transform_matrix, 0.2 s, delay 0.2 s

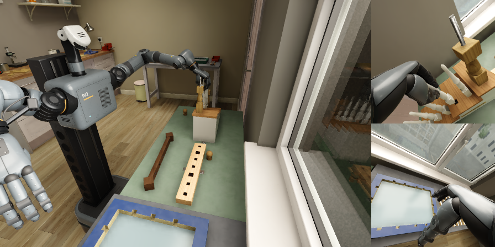R 472 -546 382, 0 0 -100, 91 -42 0, 96, tips 17 -13 122, 29 106 123, 6 107 125, -18 107 121. L 583 417 299, 4 3 -100, -100 -9 -4, 5, tips 17 -34 123, 24 -55 125, 6 -57 125, -14 -43 57. Base. Camera 872 -682 703, -30 81 -50, 94 34 -2
right matrix: 0.423 0.906 0.004 0.472 0.906 -0.423 0.003 -0.546 0.004 0.003 -1.000 0.382; gripper: 0.096; thumb: 0.017 -0.013 0.122; index: 0.029 0.106 0.123; middle: 0.006 0.107 0.125; ring: -0.018 0.107 0.121
left matrix: 0.091 -0.995 0.040 0.583 -0.995 -0.090 0.034 0.417 -0.030 -0.043 -0.999 0.299; gripper: 0.005; thumb: 0.017 -0.034 0.123; index: 0.024 -0.055 0.125; middle: 0.006 -0.057 0.125; ring: -0.014 -0.043 0.057
base: 0.000 0.000 0.000

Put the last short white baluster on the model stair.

right matrix: 0.423 0.906 0.005 0.471 0.906 -0.423 0.002 -0.546 0.004 0.003 -1.000 0.383; index: 0.029 0.106 0.124
left matrix: 0.092 -0.995 0.039 0.583 -0.995 -0.090 0.033 0.416 -0.029 -0.042 -0.999 0.297; gripper: 0.000; thumb: 0.018 -0.042 0.121; index: 0.024 -0.051 0.123; middle: 0.006 -0.052 0.122; ring: -0.013 -0.043 0.057
